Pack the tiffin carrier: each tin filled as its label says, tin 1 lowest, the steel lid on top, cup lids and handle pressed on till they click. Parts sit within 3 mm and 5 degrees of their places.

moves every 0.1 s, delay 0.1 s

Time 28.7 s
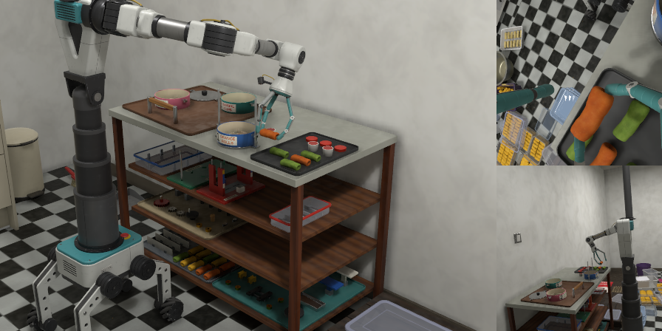C523 R515713848467589468564546562079t500455700i540523699m460523699e474624809

R477435535499497501500i496500500
R470443545499497501500e509491514
R465453554499496501500m503499500
R462461559500496501500i497499500
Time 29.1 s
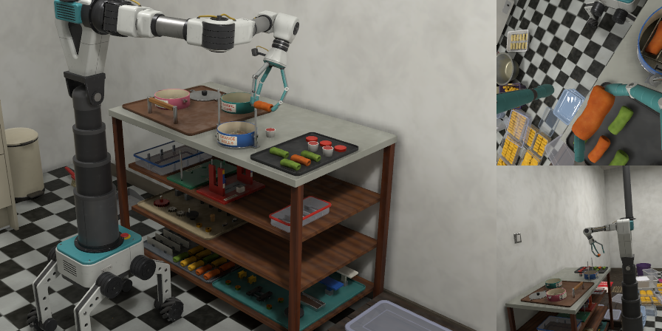C523 R508692860468589466562547564079t500455700i540523699m460523699e476620812

R459472563500496501500
R458480564500496500500
R459492563
R463503558500497500500
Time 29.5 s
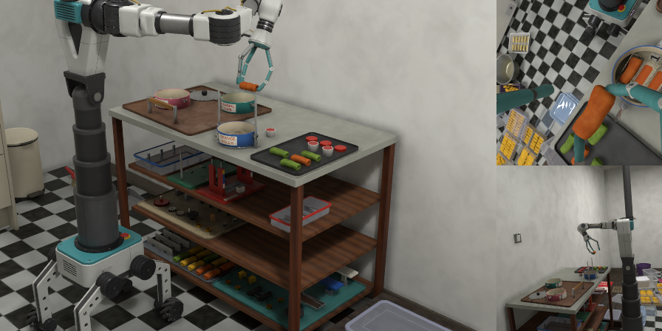C523 R495682881470588464558547567079t500455700i540523699m460523700e481618824

R472513542m503499500
R482518525e506493519
R491514510
Rm504498499
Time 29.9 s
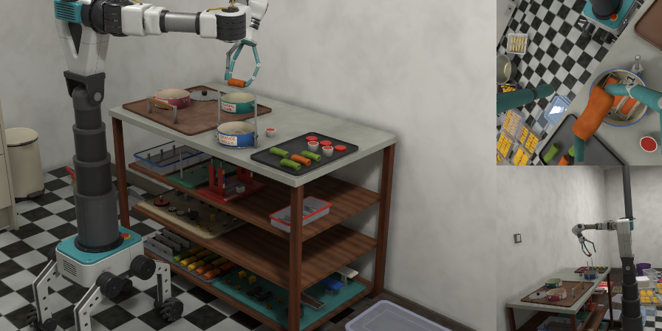C523 R486687895471588463557547568079t500455700i540523699m460523700e484617833

hold
Ri497498500
hold
R499500500m503500500
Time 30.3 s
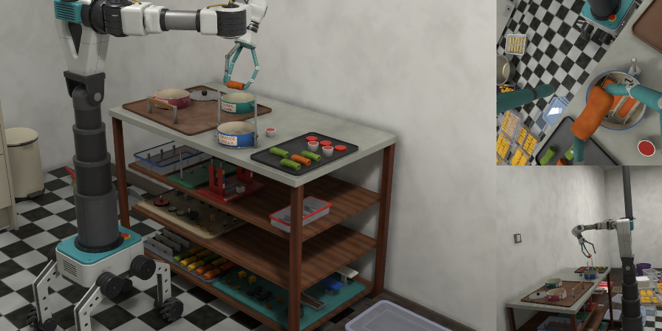C523 R486688895470588464557547568078t500455700i540523699m461522699e484617833

R499507500i496499500
R499518500m502500500
R498535500i496500500
R498550500m502500500
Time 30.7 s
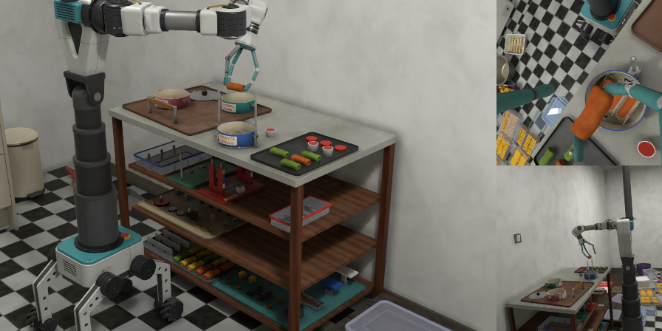C523 R486692895470588464557547568078t500455700i540522700m461522699e484619833

R498563500
R498569500m503500500
R498570500501500500500m503500500e501522511
R498567499e501521513
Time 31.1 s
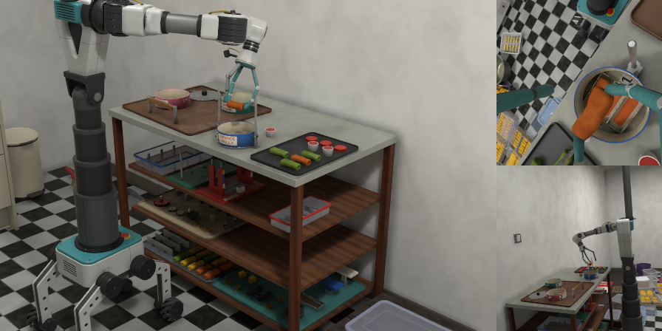C523 R486713895470588463556547568079t500455700i539523700m460523700e485626836

R499556499
R499545499
R498531500i497500500
R498522500t500497500i500501500m501501500
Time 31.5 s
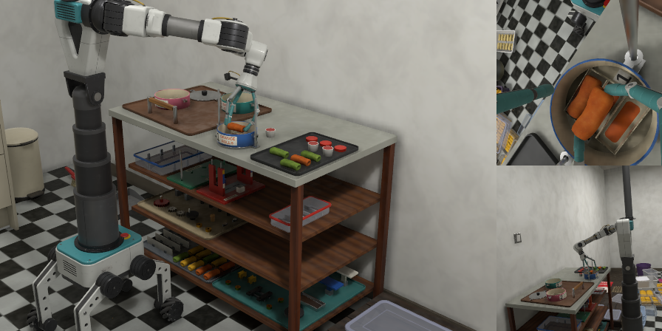C523 R486733895469588464556547568079t500455700i539523700m460523700e485632840

R498512500t500493500i504504500m496504500
R498505499t500493500i505504500m495504500
R497500498i504503500m496503500
Ri503502500m497502500
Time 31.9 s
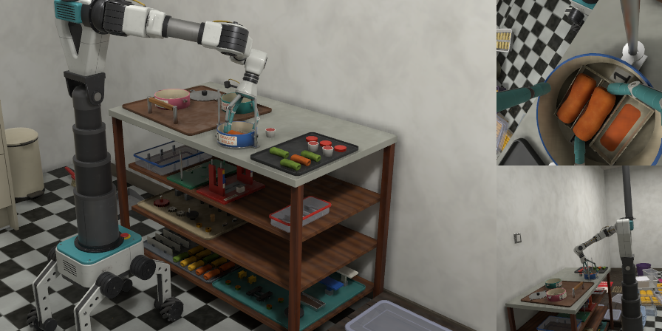C523 R485737895470588464556547568091t500448700i544527700m456526700e485633841

hold
Ri502500500
hold
Ri502499499m498500499
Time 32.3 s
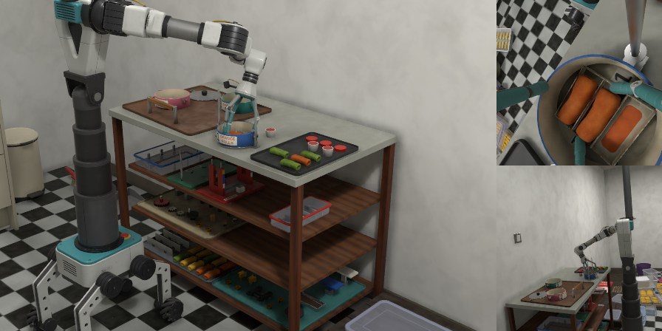C523 R485737895470588464556547568093t500447700i546527699m455527699e485633840

hold
Rm497500499
hold
R499497500
R499488500m497501500
R499476500
R498457500i500500501
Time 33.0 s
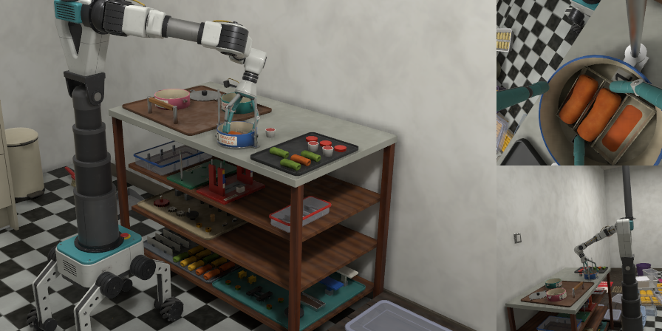C523 R485734895470588464557547568095t500447700i547526699m453527699e485632839

R498441500m500499501
R498428500m501499501e499475484
R500422499500502499500t500497500i501501500m500501500e498471482
R503420495503507497500m500501500
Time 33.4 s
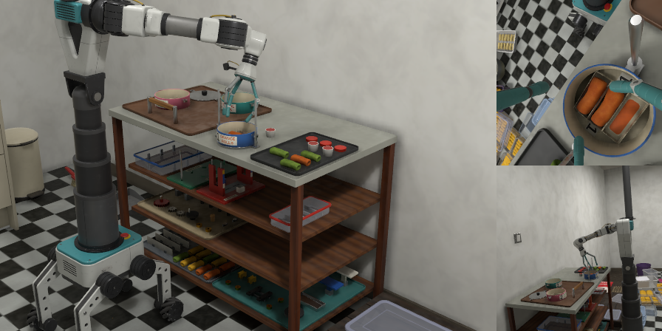C523 R485713895471589465557546568095t500447700i547526700m453527700e484624834

R508421490505513494500t500498500m499501500
R520429478508518492500
R533442468510521490500
R547464458511523489500
